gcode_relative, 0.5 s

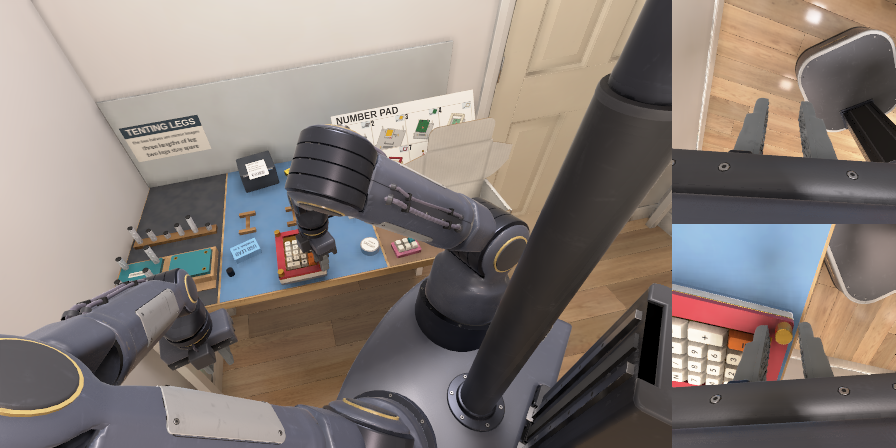R 401 -126 907, 0 0 -100, -91 41 0, 26. L 383 201 974, 0 0 -100, -50 -87 0, 27. Base. Camera 0 252 1590, 47 -53 -71, -81 -58 -10

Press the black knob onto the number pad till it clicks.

T1 G91 G1 X13.4 Y8.2 Z23.0 A-0.1 B0.1 C4.0 S31.9
